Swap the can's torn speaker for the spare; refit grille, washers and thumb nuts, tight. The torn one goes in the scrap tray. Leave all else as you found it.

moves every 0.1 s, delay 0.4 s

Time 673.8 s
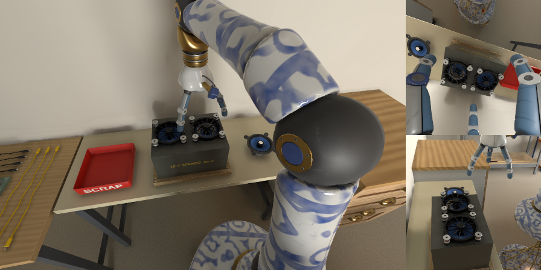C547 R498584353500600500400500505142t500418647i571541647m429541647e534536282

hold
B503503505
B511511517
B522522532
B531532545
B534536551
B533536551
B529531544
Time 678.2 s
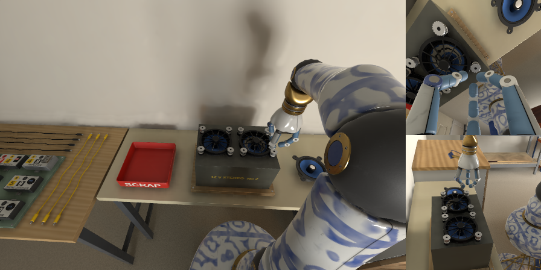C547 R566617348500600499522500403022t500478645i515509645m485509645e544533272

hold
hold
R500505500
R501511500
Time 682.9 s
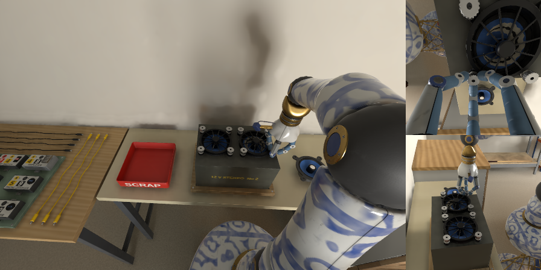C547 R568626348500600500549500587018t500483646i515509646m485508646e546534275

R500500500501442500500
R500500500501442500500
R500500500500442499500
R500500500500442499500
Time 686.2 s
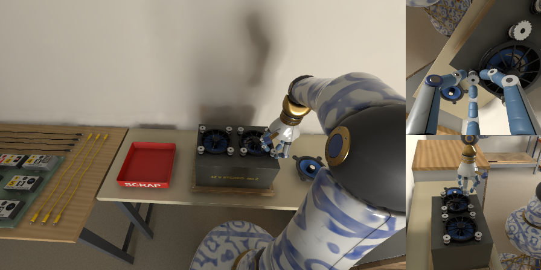C547 R567625348500600500499500600030t500477647i520511647m480511647e546534275

R500500500500561500500
R500500500500562500500
R500500500500562500500
R500500499501561500500
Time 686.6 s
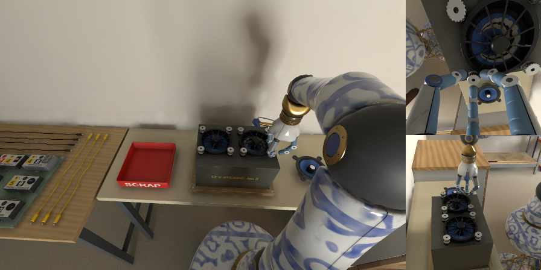C547 R567625348500600499570500571030t500477647i520511647m480511647e546534275

R500500500501561500500
R500499500500562500500
R500499500500561501500
R500500500500553500500
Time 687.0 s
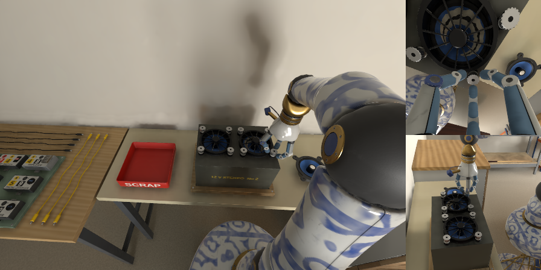C547 R568625348500600499598500479030t500477647i520511647m480511647e545534276

R500500500500542500500
R500500500500525500500
hold
hold
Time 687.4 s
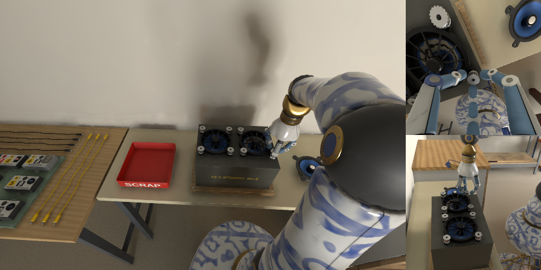C547 R568625348500600500544500410030t500477647i520511647m480511647e545534275

hold
R500500500t500505500i495497500m505498500
R500501500
R500502500500499500500t500505500i495497500m505498500
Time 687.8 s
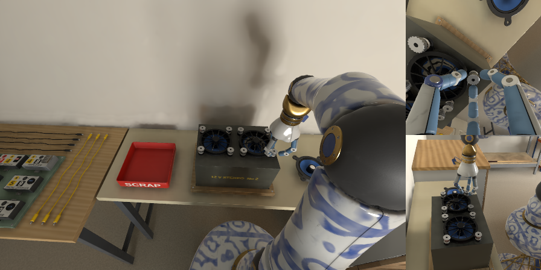C547 R568625348500600500505500400030t500477647i520511647m480511647e545534275

Ri499499500m501499500
R500501500500498500500t500504498i494496497m506496497
R500501500500497500500t500508496i489493494m511493494
R500501500500491500500t500511495i485491492m515491492
R500501500500481500500i486492492m514492492
